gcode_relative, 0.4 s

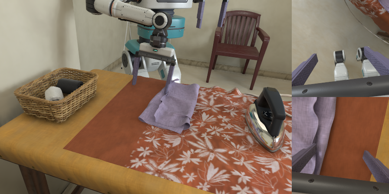R 522 -321 35, 4 -16 -99, -70 -71 8, 128. L 372 86 237, 0 0 -100, 0 -100 0, 128. Camera 1202 -699 409, -77 41 -48, 45 89 4

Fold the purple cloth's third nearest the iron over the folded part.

T1 G91 G1 X-4.4 Y-3.3 Z43.3
